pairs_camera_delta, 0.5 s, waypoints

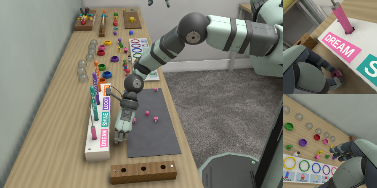R 85 -436 1167, 1 84 54, -89 -24 39, 81, tips 13 -10 103, 18 89 104, 3 90 105, -11 90 102. L -84 157 840, -22 81 54, 8 -54 84, 3, tips 13 -28 105, 13 -51 106, 5 -37 57, -8 -34 51. Base. Camera 600, -1 -84 -54

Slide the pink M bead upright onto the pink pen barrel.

R: rotation rx=+0.1 ry=+0.0 rz=+0.0 | L: position x=-2 y=-38 z=-26 rotation rx=+0.0 ry=+4.8 rz=+3.1 grip=-3 thumb thumb_x=+1 thumb_y=-8 thumb_z=-2 index index_x=+1 index_y=+8 index_z=-3 middle middle_x=+0 middle_y=-1 middle_z=-2 ring ring_x=+0 ring_y=-1 ring_z=-2 | base forward=+0 left=+0 turn_left=+0.0
